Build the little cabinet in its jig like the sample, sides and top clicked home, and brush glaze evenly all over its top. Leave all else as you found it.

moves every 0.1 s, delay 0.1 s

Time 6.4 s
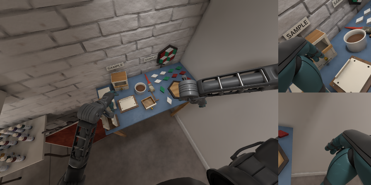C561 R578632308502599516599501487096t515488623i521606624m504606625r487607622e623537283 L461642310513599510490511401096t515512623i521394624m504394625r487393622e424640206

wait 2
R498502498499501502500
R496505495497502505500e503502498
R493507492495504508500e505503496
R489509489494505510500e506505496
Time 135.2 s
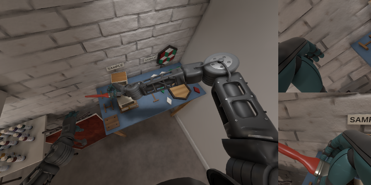C561 R449638321438575476462498593033t515523624i524570625m506570624r490543556e571567312 L404652282485592535534538414096t515512623i521394624m504394625r488393622e381599162

R506499496
R520500503
R530500510
R536501513e533495496 Le500500501
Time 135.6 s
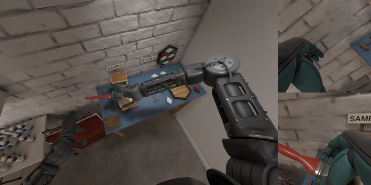C561 R456637321438575476462498593033t515523624i524571625m506570625r490543556e578567312 L404652282485592536534539414096t515512623i521394624m504394625r488393622e381599162

R538500515e532492494
R537501514
R532501511
R524501506
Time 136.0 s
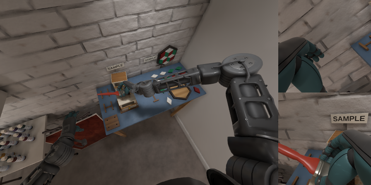C561 R470638327438575477462498593033t515523624i524571625m506570625r490543556e589565309 L404652282485592536534539414096t515512623i521394624m504394625r488393622e381599162

R509500498
R494500492
R478500488
R467500485e471505509
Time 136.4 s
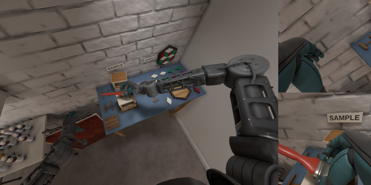C561 R470638324438575476462498593033t515523624i524570625m506570625r490543556e591566309 L404652282485592536534539414096t515512623i521394624m504394625r488393622e381599162

R462500485e464503508
R462500485e464504507
R466500486e467505505
R471499486
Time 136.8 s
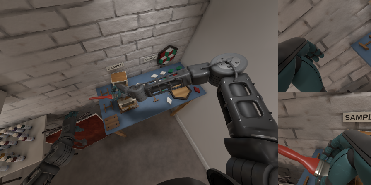C561 R454637318438575476462498592033t515523624i524570625m506570625r490543556e576567312 L404651282485592536534539414096t515512623i521394624m504394625r488393622e381599162

R482500488
R494500489
R502501490
R505501492
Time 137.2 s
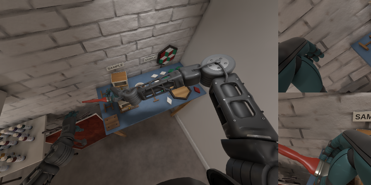C561 R450637313438575476462498593033t515523624i524570625m506570625r490543556e572569312 L404652282485592536534539414096t515512623i521394624m504394625r488393622e381599162

R512500497
R520500502e520496499
R530501509e529495496
R535501512e535496495
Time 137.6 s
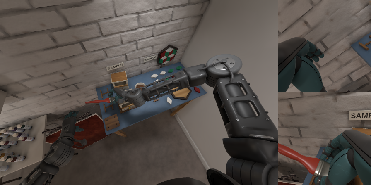C561 R456637313438575476462498592033t515523624i524570625m506570625r490543556e577568312 L404651282485592536534539414096t515512623i521394624m504394625r488393622e381598162

R537500514e536495492
R537501514
R533500512
R526500508
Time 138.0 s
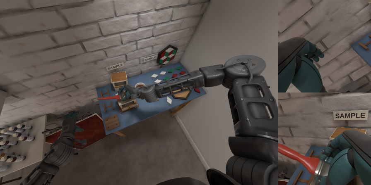C561 R473637320438575476462498593033t515523624i524571625m506570625r490543556e595566307 L404651282485592536534539414096t515512623i521394624m504394625r488393622e381599162

R512500500
R497501493
R480501487e482503507
R468499485e469502511
